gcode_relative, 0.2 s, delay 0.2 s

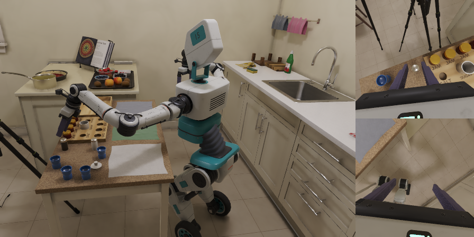R 362 -250 140, 0 0 -100, 0 -100 0, 128. L 436 678 110, 37 27 -89, 59 -81 0, 46. Base. Camera -699 1171 744, 56 -71 -44, -77 -63 4

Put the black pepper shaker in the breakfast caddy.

T2 G91 G1 X0.1 Y0.0 Z-4.3
